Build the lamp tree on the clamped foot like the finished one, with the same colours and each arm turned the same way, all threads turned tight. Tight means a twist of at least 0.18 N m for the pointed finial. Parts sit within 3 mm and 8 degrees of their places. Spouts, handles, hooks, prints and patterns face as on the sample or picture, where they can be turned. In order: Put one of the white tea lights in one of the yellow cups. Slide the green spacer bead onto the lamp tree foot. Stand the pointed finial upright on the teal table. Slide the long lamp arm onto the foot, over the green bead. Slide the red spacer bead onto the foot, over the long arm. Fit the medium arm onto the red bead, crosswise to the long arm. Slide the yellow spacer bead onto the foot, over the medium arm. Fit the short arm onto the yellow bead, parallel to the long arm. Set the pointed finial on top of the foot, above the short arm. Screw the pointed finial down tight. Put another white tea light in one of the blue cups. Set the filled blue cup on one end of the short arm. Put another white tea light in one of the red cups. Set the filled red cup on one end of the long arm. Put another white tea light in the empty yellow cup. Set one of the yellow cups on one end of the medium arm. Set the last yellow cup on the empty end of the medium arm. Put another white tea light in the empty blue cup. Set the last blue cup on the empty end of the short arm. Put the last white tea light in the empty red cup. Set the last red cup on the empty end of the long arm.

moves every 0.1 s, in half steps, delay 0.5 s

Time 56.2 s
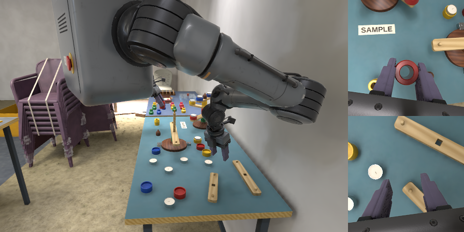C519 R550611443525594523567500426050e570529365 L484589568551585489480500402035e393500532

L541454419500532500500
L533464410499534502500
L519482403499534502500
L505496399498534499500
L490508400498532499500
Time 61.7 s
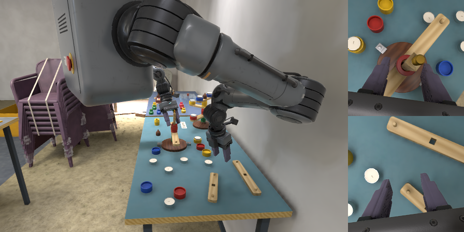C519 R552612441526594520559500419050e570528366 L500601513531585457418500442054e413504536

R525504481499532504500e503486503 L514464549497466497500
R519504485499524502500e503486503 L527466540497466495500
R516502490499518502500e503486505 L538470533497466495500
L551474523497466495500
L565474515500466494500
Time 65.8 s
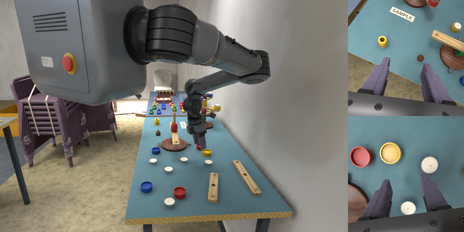C519 R533615473523597510537501407050e564516420 L446573557561576522534500406054e342500504

R531506483501536504500
R533504483501536504500
R531506483501536504500
R531506483501536504500
R529506482503538505500
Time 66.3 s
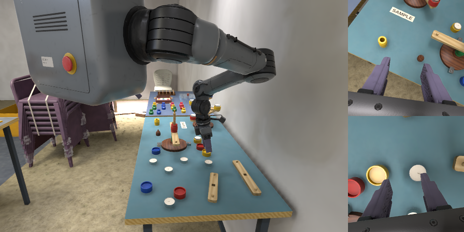C519 R542617468520598500502500400050e567515417 L446573557561576522534500406054e342500504

R531506483503538505500
R531506483501536504500
R530506485503536503500
R530506485503536503500
R531508483503536503500
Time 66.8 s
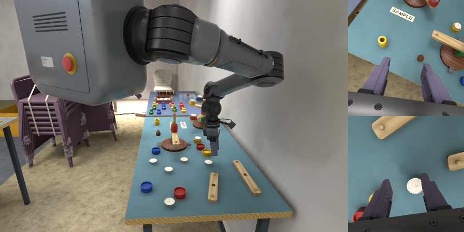C519 R550619463515599495467500406050e570516410 L446573557561576522534500406054e342500504

R528508484503536503500e511498474
R530506485503538503500
R530504485505538504500
R531506483505536504500
R531506481503536503500
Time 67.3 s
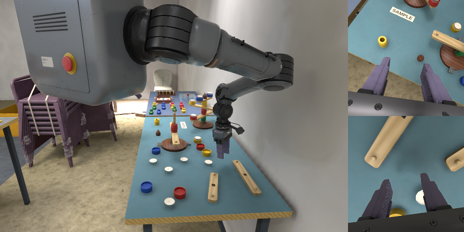C519 R559620459508599493436500423050e574518402 L446573557561576522534500406054e342500504

R530506485504536501500
R530506485506536502500
R528506484506536502500
R528506484504534501500
R523506488502526501500
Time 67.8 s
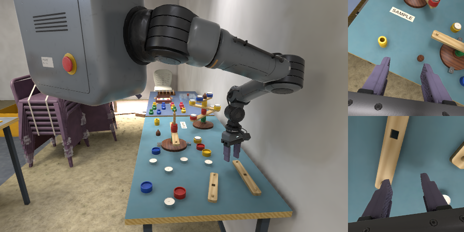C519 R567622454503600495413500451050e576518394 L446573557561576522534500406054e342500504

R515502492503518499500
R508500496503510499500
hold
hold
hold
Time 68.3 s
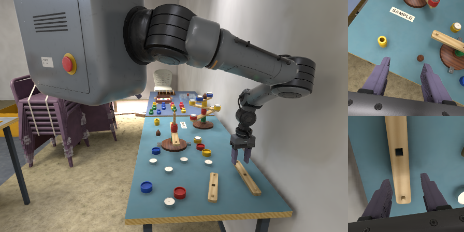C519 R576624449500600499401500484050e578519386 L446573557561576522534500406054e342500504

R499518502
R497534503
R495540503
R499538502500500500467
R502526501
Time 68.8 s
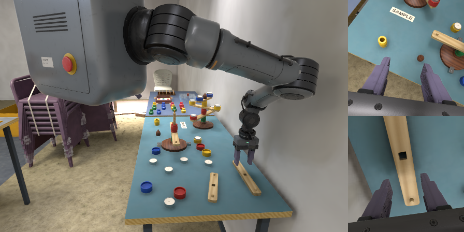C519 R578624449500600500400500493050e578519384 L446573557561576522534500406054e342500504

R501512498
hold
hold
hold
hold
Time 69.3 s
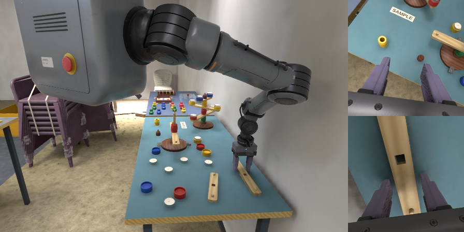C519 R577633449500600500400500493050e576524387 L446573557561576522534500406054e342500504

hold
hold
R499482502
R494462504500496500500
R477444518500486500500
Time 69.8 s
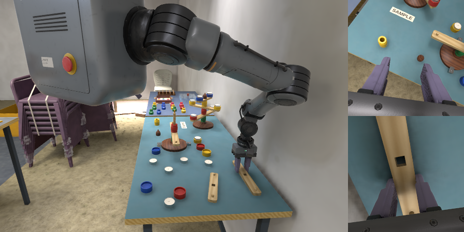C519 R577634449500600500400500493033e576524387 L446573557561576522534500406054e342500504

R457434530499476502500
R442432542499470502500
R435436546498466499500
R432440547498464499500e494474551
R432442547500464500500e494458559
R434442548500464500500e490446564
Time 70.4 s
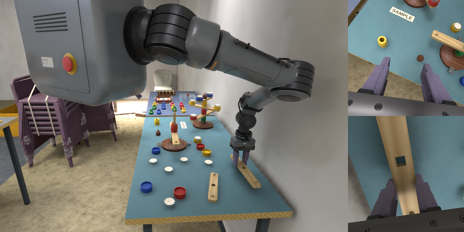C519 R574624451500600500401500485033e577521386 L446573557561576522534500406054e342500504

R434440548500464500500e484442568
R432440547499464502500e480432569
R433442545499464502500e475430565
R435440546500464500500e468430565
R434440548500464500500e461434563
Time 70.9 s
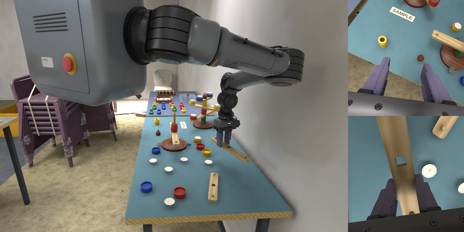C519 R555607464500600500412500453033e576513398 L446573557561576522534500406054e342500504

R432442547498464499500e455438561
R433442545498464499500e452448556
R432446547500464500500e447448552
R431452549500464500500e442448550
R431458549500464500500e438460549
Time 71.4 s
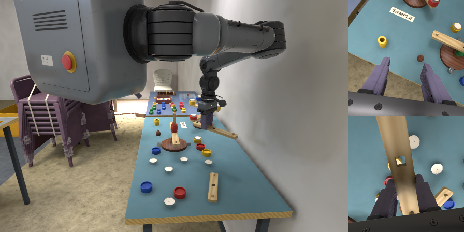C519 R537590478500600500433500426033e570495416 L446573557561576522534500406054e342499504

R429464551500466500500e436476549
R426476552500466500500e432484547
R424488553502464501500
R424506553502464501500
R427516550500466500500
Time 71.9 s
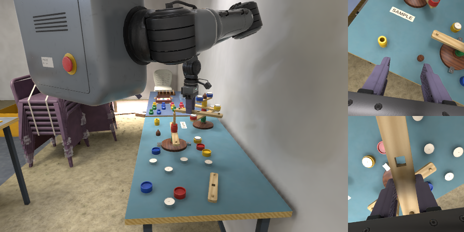C519 R518576491500600500463500407033e556480432 L446573557561576522534500406054e342500504

R443516540500474500500
R462510528502484501500
R483504513502492501500
R497502503
R500500500
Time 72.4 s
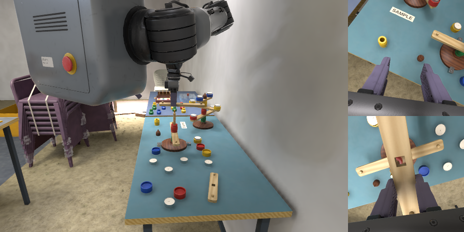C519 R497573505500600500496500400033e536476445 L446573557561576522534500406054e342500504

hold
R500502500
R502516501499500497500
R501530498499502496500
R501534498499502496500
R502530501
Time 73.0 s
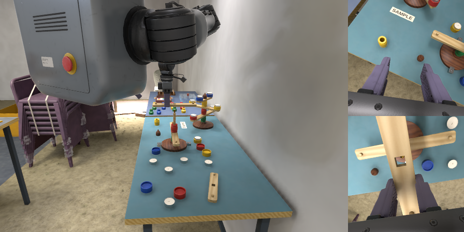C519 R490575510500600501508501400033e526479450 L446573557561576522534500406054e342500504

R500524500
R500520500
R500518500
R500520500
R500530500e492516504
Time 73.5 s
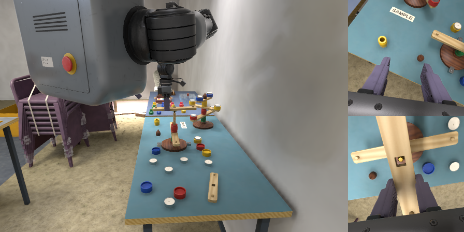C519 R490581510502600500507499400033e524482451 L446573557561576522534500406054e342500504

R500542500e490518505
R500552500e488528505
R500554500e494536506
R500540500
R500520500
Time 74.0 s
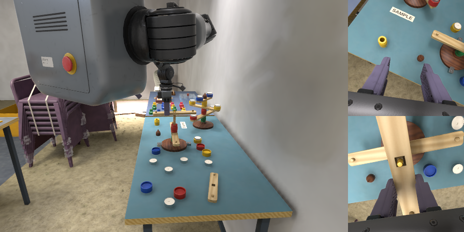C519 R490587510502600500507499400033e523486452 L446573557561576522534500406054e342500504

R500512500
R502508501
R502504501
hold
R500500500
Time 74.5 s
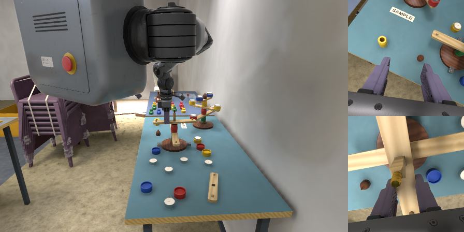C519 R490599510502600500507500400033e520494453 L446573557561576522534500406054e342500504

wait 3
R500500500500498500500
hold
hold
R500500500500500500517
hold
hold
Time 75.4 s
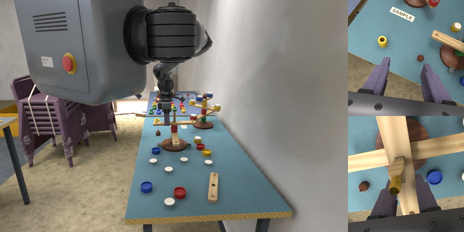C519 R490601510502600500507500400033e520495453 L446573557561576522534500406054e342500504

hold
hold
hold
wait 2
R500480500 L506516508500494500500
R500462494500498500500 L514534521501488498500
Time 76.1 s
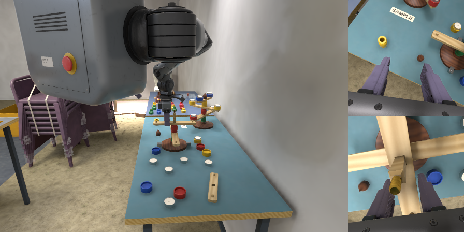C519 R490601510502600500508500400048e520495453 L446573557561576522534500406054e342500504

R503460463500488500500 L524554535501482496500
R503470427500474500500 L530572543501476496500
R506484403499466502500 L533582547503474497500
R508496397499464502500e560468469 L532584550503472497500
R517504402498462499500 L531582552504472495500
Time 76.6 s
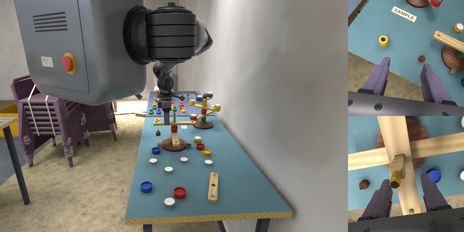C519 R490598510502600500508500400050e520494453 L446576558560576523537500407054e343500504

R528510412498462499500 L531582552504472495500
R544516424499462502500 L532582550505472497500
R557522434499462502500 L533576547505472497500
R572528448497462501500e555508459 L526558536503478497500
R581534459497462501500e565524449 L515538524503486499500
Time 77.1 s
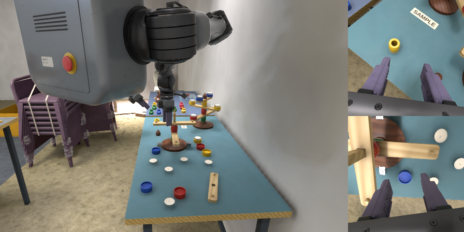C519 R492593488502600501535500406050e536484447 L455596571556574538557499418054e356510511

R585536464500464500500e573544437 L504518514
R586536467500464500500e571550430 L501504504500498500500
R569528476500472500500e549538445 L500500500
R547520486500482500500e528522465
R523510493500490500500e514510482
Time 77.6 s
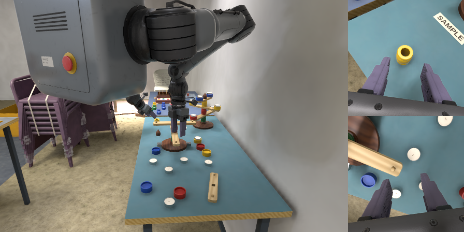C519 R507599469501600500566500425050e551482436 L463616583548571552574499433054e374524513

Re504504495
hold
hold
L508510507
L514520515
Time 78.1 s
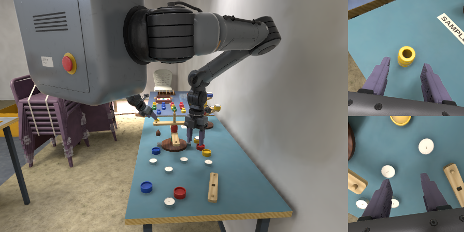C519 R525606463500600501583500444050e567492421 L463617584547571553575500434054e377526513

L518524516
L518522516
L515522518
L515522519
L515524518
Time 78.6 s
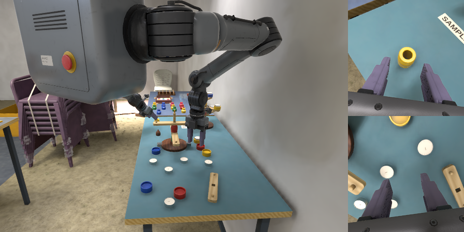C519 R525606462501600501584500445050e567493421 L464619585547571553575500434054e379526513

L516522516502498501466
L511516512
L506510506500500500500
hold
L499500502
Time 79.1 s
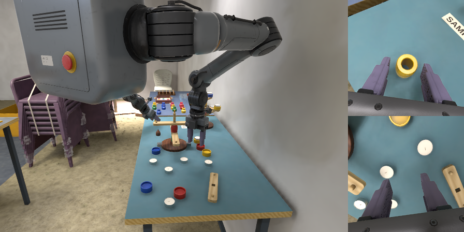C519 R525606463501600501584500445050e567493421 L469625591547571553575500434054e390531512

hold
hold
hold
hold
L492488491
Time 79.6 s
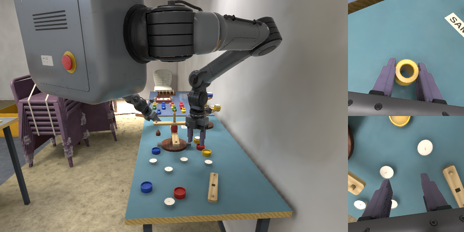C519 R525606463501600501584500445050e567493421 L471629593546571554576500435036e397535510

L483474480
L481458467
L493448451
L512442437
L528440427
L535438423e472468510
L538436422
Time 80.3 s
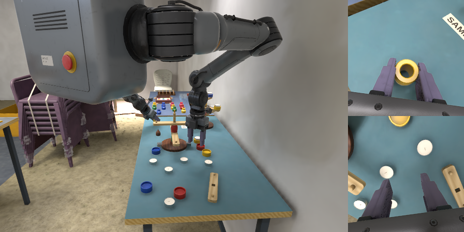C519 R525606463501600501583500445050e567493421 L469624590546571554576500435035e391532511

L538438422
L539440424
L539440424
L540438422
L540438422
